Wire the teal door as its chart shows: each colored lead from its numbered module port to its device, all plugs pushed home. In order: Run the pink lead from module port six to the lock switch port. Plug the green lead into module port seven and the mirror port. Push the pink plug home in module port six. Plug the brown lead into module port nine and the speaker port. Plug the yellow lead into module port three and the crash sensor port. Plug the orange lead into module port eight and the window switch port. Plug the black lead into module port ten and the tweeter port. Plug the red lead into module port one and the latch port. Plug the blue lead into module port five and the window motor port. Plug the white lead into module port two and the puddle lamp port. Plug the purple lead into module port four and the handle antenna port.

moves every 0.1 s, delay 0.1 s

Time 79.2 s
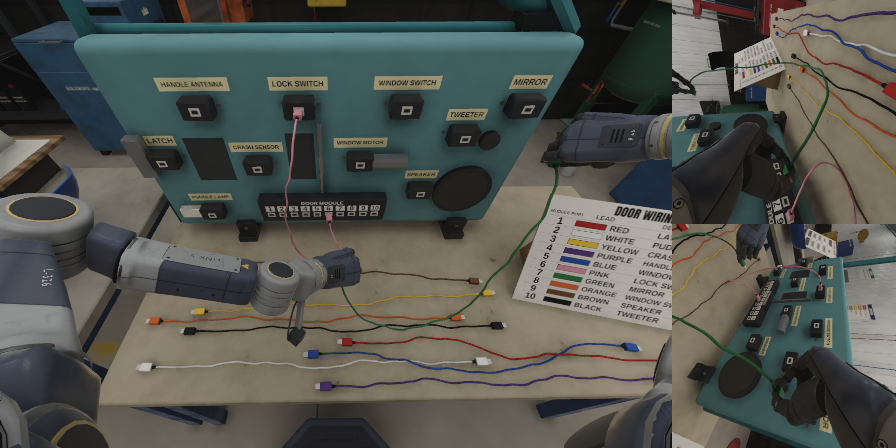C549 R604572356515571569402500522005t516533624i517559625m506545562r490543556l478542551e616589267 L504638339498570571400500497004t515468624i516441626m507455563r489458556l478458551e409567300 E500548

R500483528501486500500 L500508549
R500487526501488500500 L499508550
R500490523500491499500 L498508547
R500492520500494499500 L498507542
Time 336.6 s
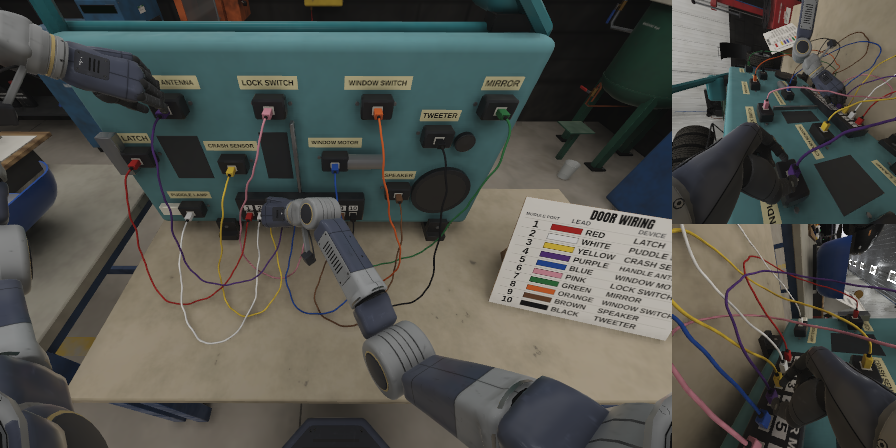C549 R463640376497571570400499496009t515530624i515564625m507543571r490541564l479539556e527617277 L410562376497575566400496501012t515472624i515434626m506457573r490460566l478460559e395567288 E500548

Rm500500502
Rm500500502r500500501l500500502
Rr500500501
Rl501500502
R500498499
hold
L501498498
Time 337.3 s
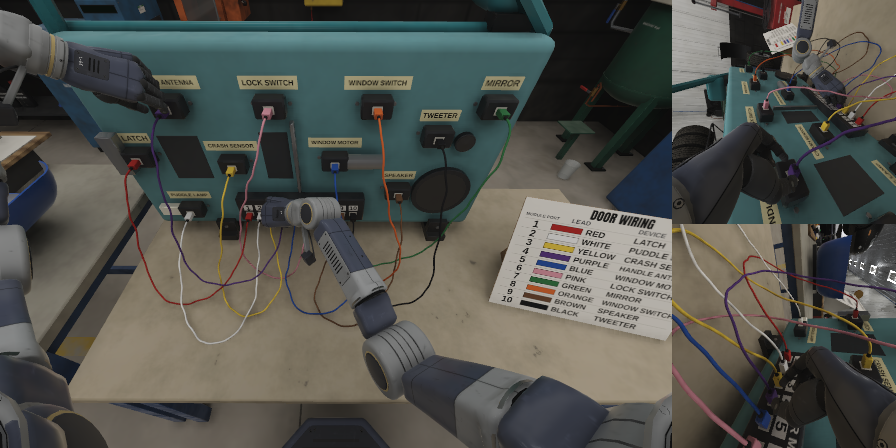C549 R463640376496571570400499496009t515530624i515564625m507544574r490540566l479539559e527617277 L410562376497575566400496501012t515472624i515434626m506457574r490460566l478460559e395567288 E500548

hold
hold
R502497493 L502497492
R502494485 L501494484
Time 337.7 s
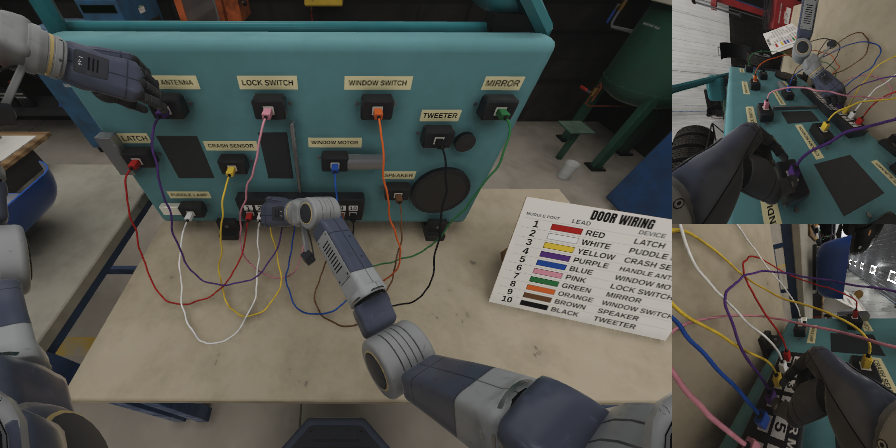C549 R463640375497571570400499496009t515530624i515564625m507544574r490540566l479539559e527617277 L410562376497575566400496501012t515472624i515434626m506457574r490460566l478460559e395568287 E500548

R503491473 L500491474
R505488464 L499488464e487505484
R509486457 L498487456
R513485453t500495500i500505500 L496488452t500503500i500497500
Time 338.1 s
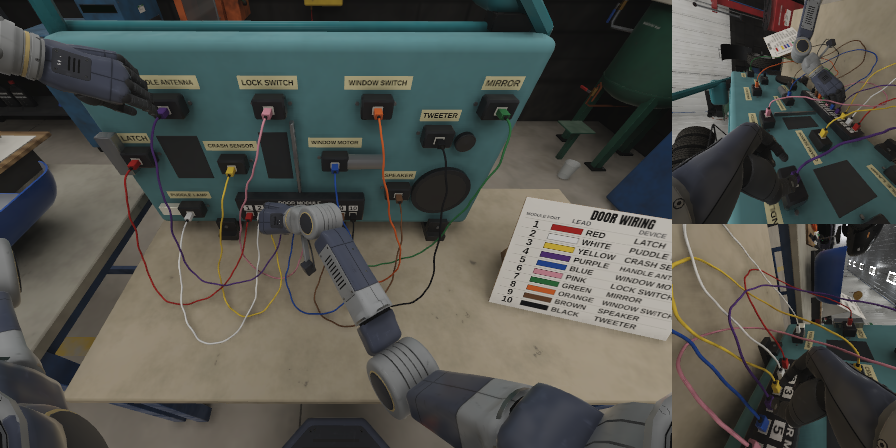C549 R464636363496571570400499496009t515530624i515564625m507544574r490540566l479539559e531624267 L410558363497575566400496501012t515472624i515434626m506457574r490460566l478460559e389571280 E500548

R521487454t500487500i500513500 L494491454t500512500i500489500e484505474
R527489456t500480500i500520500 L492494457t500518500i500482500e479497465
R534490461 L490497460e479494461
R539491465 L489500464e483496462
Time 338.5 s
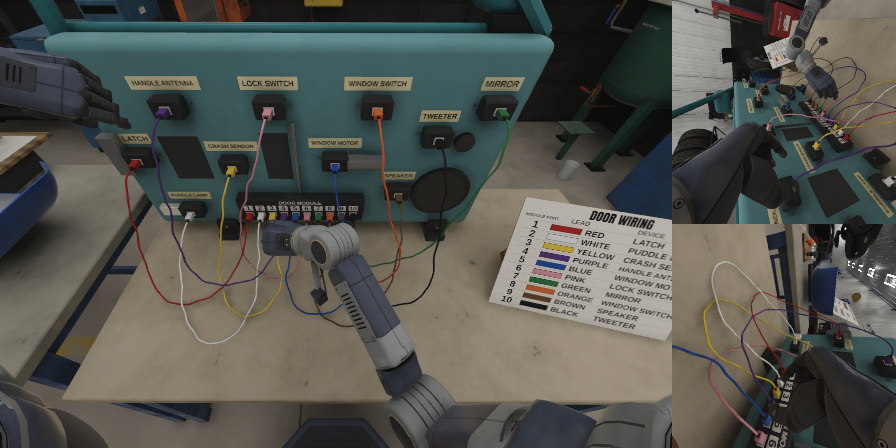C549 R473631344496571571400499496033t515514624i515580626m507544574r490540566l479539559e540631255 L406555344497575566400495501032t515486625i515420626m506457574r490460566l478460559e381572265 E500548

R545493470 L489502470e489500470
R547494475 L489503474e492500474
R544494480 L489504479e494500477
R539495484 L490504484e496500482
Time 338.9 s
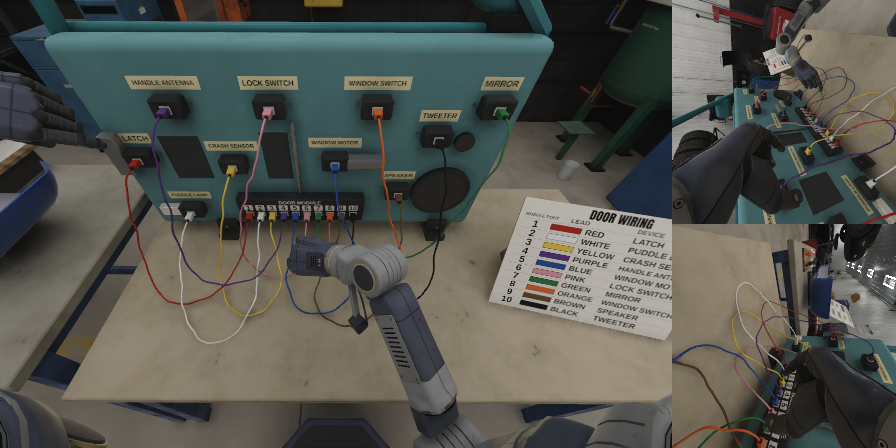C549 R492627332496571571400498496040t515509624i515584625m507544574r490540566l479539559e549634244 L401556332497575566400496501039t515491624i515416626m506457574r490460566l478460559e377572253 E500548

R529497489 L493503488
R520498493 L496501492
R510499497 L499500496
R504500499
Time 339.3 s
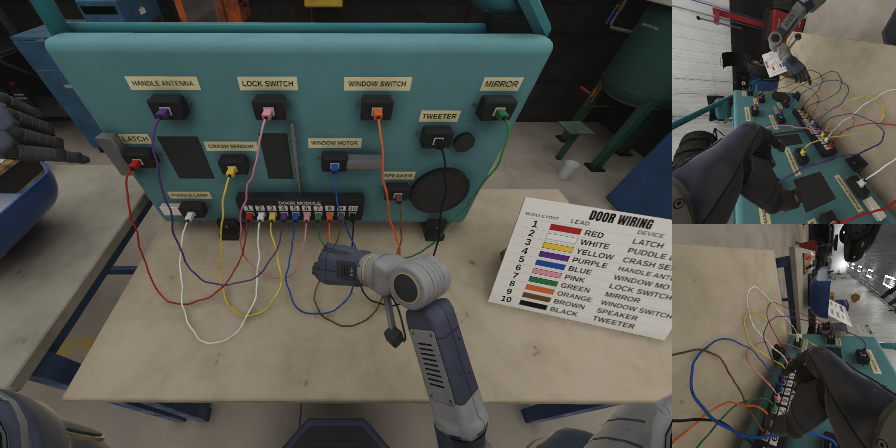C549 R503626328496571570400499496040t515509624i515584625m507544574r490540566l479539559e552635240 L398557328497575566400496501039t515491624i515416626m506457574r490460566l478460559e377573249 E500548

hold
L501499499
hold
hold
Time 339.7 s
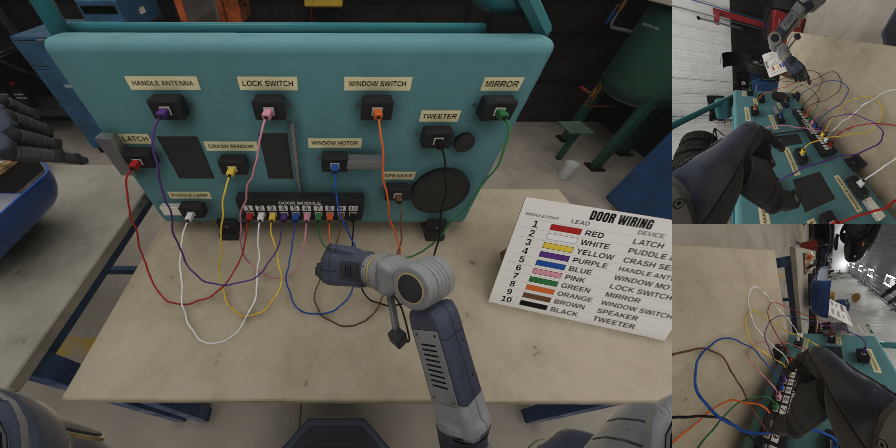C549 R503626328496571570400499496040t515509624i515584625m507544574r490540566l479539559e552635240 L398557328497575566400496501039t515491624i515416626m506457574r490460566l478460559e377573249 E500548

hold
hold
hold
hold
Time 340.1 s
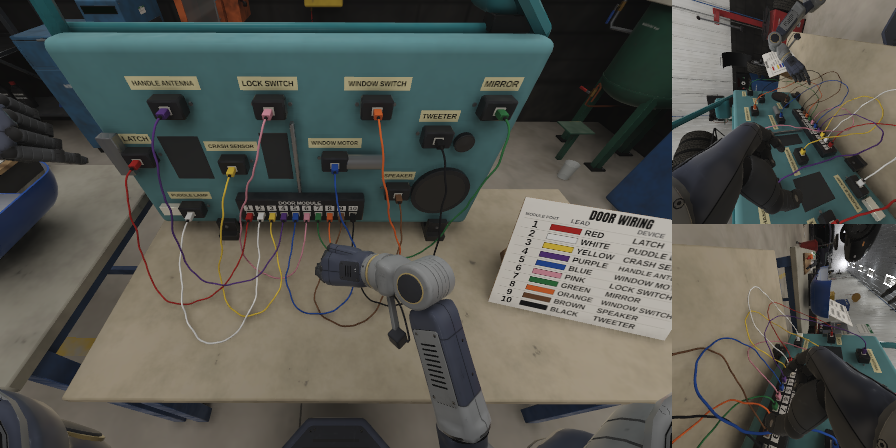C549 R503626328496571570400499496040t515509624i515584625m507544574r490540566l479539559e552635240 L398557328497575566400496501039t515491624i515416626m506457574r490460566l478460559e377573249 E500548

done
